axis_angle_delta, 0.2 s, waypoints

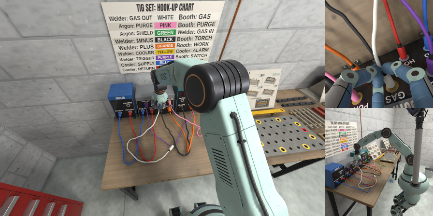R 587 144 136, 14 1 -99, 82 56 12, 0, tips 0 -4 146, 10 8 146, -7 2 143. Base. Head -8 46. Camera 50 199 685, 69 -10 -72, -14 -99 0

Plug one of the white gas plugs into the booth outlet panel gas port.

position: 1.1 0.0 0.1; rotation: 0.11 -0.99 0.07 0.4; gripper: 2.6; thumb: 0.0 2.5 -1.8; index: -2.9 -1.9 -2.4; middle: 2.4 -1.2 -1.9
base: 0.0 0.0 0.0
